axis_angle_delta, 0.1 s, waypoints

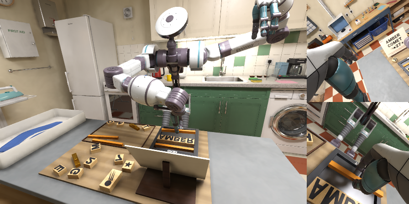R 569 115 878, -5 4 -100, -100 -4 5, 10, tips 22 44 153, 30 74 154, 6 74 155. L 535 450 1346, 0 0 -100, -100 0 0, 119, tips 21 14 152, 30 -130 154, 6 -130 154. Base. Camera 1287 231 1288, -90 -31 -32, -31 95 -5

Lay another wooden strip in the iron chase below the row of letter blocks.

right position: -0.1 -0.3 -0.8; rotation: 0.55 0.83 0.07 0.2; gripper: 0.0; thumb: 0.2 1.5 -0.5; index: 0.0 -0.9 -0.3; middle: 0.1 -0.7 -0.3
left position: 0.0 0.0 0.0; rotation: -0.33 -0.94 -0.11 0.2
base: 0.0 0.0 0.0
